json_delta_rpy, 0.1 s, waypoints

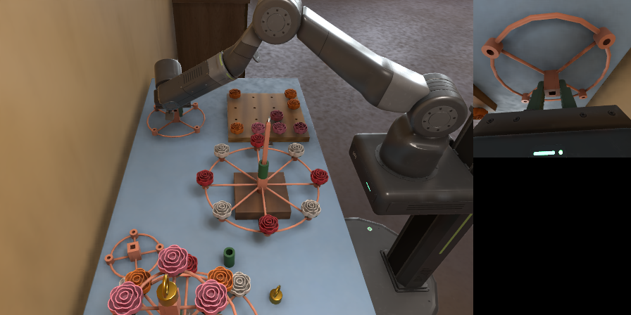R 729 -299 46, 4 -45 -89, 100 9 0, 25. Base. Camera 571 662 727, -4 -73 -68, -100 4 2

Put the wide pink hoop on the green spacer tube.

{"arm": {"position": {"x": -31.3, "y": 40.6, "z": 71.5}, "rotation": {"roll": -0.3, "pitch": 0.1, "yaw": -13.6}, "grip": 0.19}, "base": {"forward": -0.1, "left": -0.2, "turn_left": 0.0}}
